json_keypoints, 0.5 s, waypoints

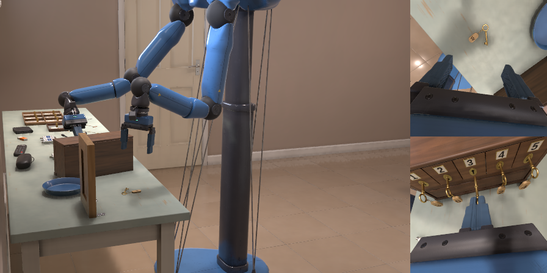R 576 -114 110, -13 71 -69, 98 19 0, 3. L 439 286 161, 8 0 -100, 74 -67 6, 94. Base. Camera 918 2013 615, -39 -89 -22, -92 39 2
{"right": {"points": [591.7, -199.1, 192.8, 564.3, -116.1, 109.8, 586.8, -111.8, 109.9]}, "left": {"points": [429.0, 285.6, 280.5, 480.9, 248.0, 164.1, 396.4, 324.4, 157.7]}, "base": [0.0, 0.0, 0.000]}

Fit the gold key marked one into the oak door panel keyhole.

{"right": {"points": [533.8, -271.6, 256.6, 555.4, -186.5, 174.1, 574.3, -193.8, 174.1]}, "left": {"points": [428.3, 285.9, 280.7, 480.3, 248.3, 164.4, 395.9, 324.6, 157.9]}, "base": [0.0, 0.1, 0.000]}
